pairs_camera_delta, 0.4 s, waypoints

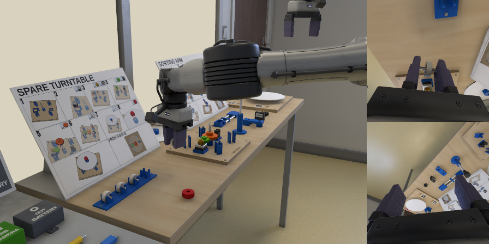R 404 -305 1159, 1 96 29, -93 11 -34, 94. L -24 55 967, 0 96 29, -69 -21 69, 29. Base. Camera 1217, -1 -96 -29

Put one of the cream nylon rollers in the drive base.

L: position x=+96 y=-18 z=+64 rotation rx=+0.0 ry=+18.9 rz=+5.5 grip=-12 | base forward=+0 left=+0 turn_left=+0.0
